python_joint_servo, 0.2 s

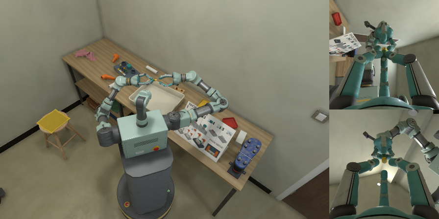R joints 80 89 -60 121 -36 53 32, 391 -241 428, 32 93 -16, -92 35 18, 26, tips 0 -21 147, 18 10 147, -19 11 146. L joints 61 5 -41 93 -74 64 -23, 416 -173 417, -37 -91 17, 65 -12 75, 8, tips 0 11 145, 11 -6 146, -10 -6 146. Torso joints 346. Base. Camera -710 154 1429, 61 -25 -75, -32 -95 5
right.servo_j([1.397, 1.550, -1.044, 2.113, -0.629, 0.919, 0.557])
right.gripper.move(0.026)
right.move_thumb(0.000, -0.021, 0.147)
right.move_index(0.018, 0.010, 0.147)
right.move_middle(-0.019, 0.011, 0.146)
left.servo_j([1.057, 0.083, -0.718, 1.625, -1.291, 1.119, -0.406])
left.gripper.move(0.008)
left.move_thumb(0.000, 0.011, 0.145)
left.move_index(0.011, -0.006, 0.146)
left.move_middle(-0.010, -0.006, 0.146)
torso.move(0.346)
base.move(0.000, 0.000, 0.000)

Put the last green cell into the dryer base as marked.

right.servo_j([1.398, 1.543, -1.044, 2.113, -0.636, 0.916, 0.566])
left.servo_j([1.056, 0.085, -0.716, 1.622, -1.288, 1.123, -0.410])
left.gripper.move(0.012)
left.move_thumb(0.000, -0.007, 0.134)
left.move_index(-0.015, 0.008, 0.127)
left.move_middle(0.016, 0.007, 0.128)
base.move(0.005, 0.006, -0.023)
